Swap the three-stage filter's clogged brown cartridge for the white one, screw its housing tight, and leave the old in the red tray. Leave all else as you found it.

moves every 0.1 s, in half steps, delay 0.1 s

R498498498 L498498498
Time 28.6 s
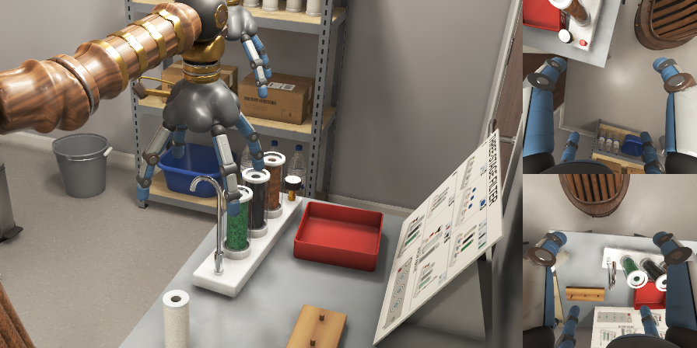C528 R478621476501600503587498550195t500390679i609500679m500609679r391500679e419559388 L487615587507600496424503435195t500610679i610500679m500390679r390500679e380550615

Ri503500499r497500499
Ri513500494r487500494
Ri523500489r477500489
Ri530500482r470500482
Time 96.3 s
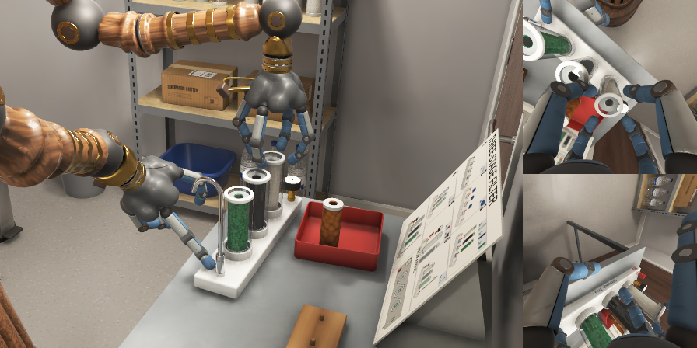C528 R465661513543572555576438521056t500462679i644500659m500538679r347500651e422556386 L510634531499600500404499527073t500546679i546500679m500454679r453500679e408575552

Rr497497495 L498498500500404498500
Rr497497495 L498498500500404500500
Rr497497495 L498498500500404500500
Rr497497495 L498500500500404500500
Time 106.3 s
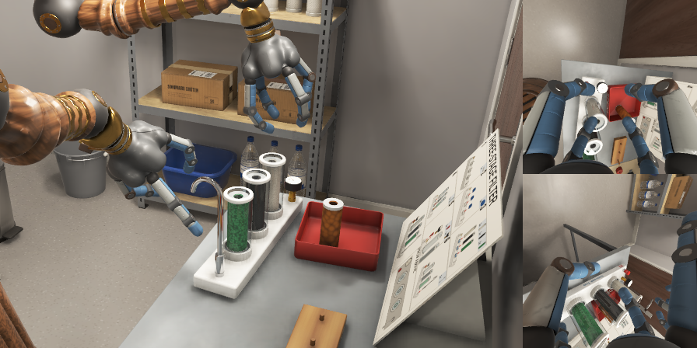C528 R459644515542571556577439519056t500462679i644500659m500538679r354500658e425552381 L518620549534594502579471555079t500550679i550500679m500451679r450500679e394574570

hold
hold
hold
hold
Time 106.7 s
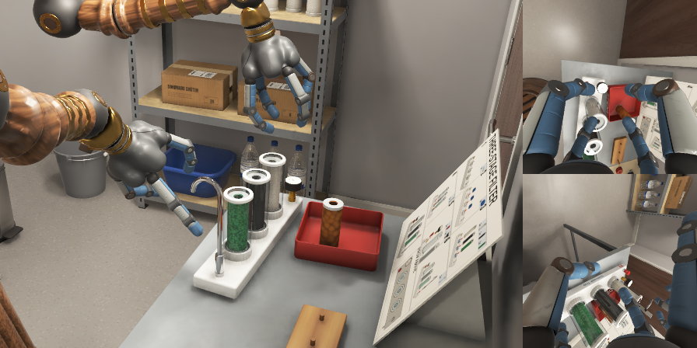C528 R459644515542571556577439519056t500462679i644500659m500538679r354500658e425552381 L518620549534594502579471555079t500550679i550500679m500451679r450500679e394574570

done
